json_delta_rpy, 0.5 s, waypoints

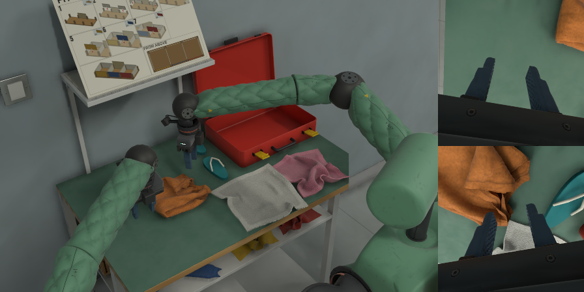R 841 113 912, -1 0 -100, 65 -76 0, 41. L 703 359 923, 18 0 -98, 1 -100 0, 43. Camera -407 791 1978, 69 -43 -58, -55 -83 -3

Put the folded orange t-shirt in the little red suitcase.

{"right": {"position": {"x": 36.7, "y": 82.3, "z": -22.6}, "rotation": {"roll": -0.8, "pitch": -0.7, "yaw": -35.0}}, "left": {"position": {"x": 23.8, "y": -43.0, "z": -26.6}, "rotation": {"roll": -1.0, "pitch": -3.5, "yaw": 0.1}}}
